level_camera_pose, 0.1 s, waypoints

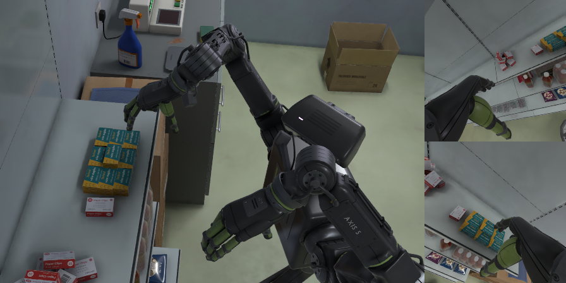R -75 898 913, -2 100 -2, -100 -2 7, 94, tips 15 -7 124, 24 101 125, 7 101 125, -10 40 66, -22 39 60. L 112 832 560, 0 100 0, 98 0 22, 96, tips 15 12 123, 21 -106 124, 4 -106 125, -13 -107 122, -28 -104 102. Base. Camera 2302, 5 72 70, 100 -8 0
R481725478498600498400498507094t500500500i500500500m500500500r500500500l500500500 L528708390500600500598500522096t500500500i500500500m500500500r500500500l500500500 B500500500

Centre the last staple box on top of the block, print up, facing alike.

R485723478499600499400499506094
